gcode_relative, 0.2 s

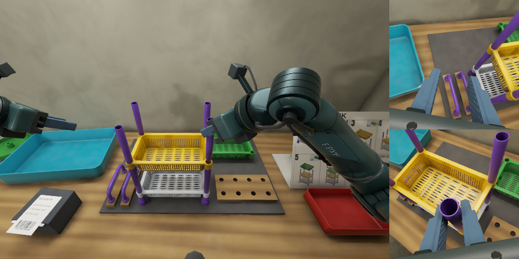R 445 -38 1111, 55 48 -68, 66 -75 0, 19. L 476 343 1108, 67 -31 -68, -42 -91 0, 37. Base. Head 0 36. Camera 117 0 1353, 81 0 -59, 0 -100 0

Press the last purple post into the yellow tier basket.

T1 G91 G1 X0.1 Y-0.1 Z-7.9 A0.0 B0.0 C0.0 S9.7
